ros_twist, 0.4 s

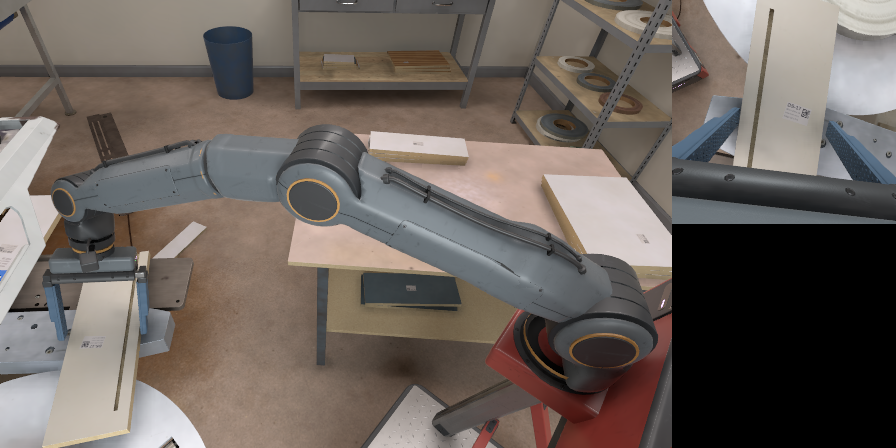R 688 446 224, -16 31 -94, 59 79 17, 128. Camera 87 505 939, 45 -56 -69, -76 -65 4

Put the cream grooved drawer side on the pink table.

twist: {linear: {x: 0.006, y: 0.010, z: -0.015}, angular: {x: -0.13, y: 0.10, z: 0.00}}
gripper: {position: 0.128}
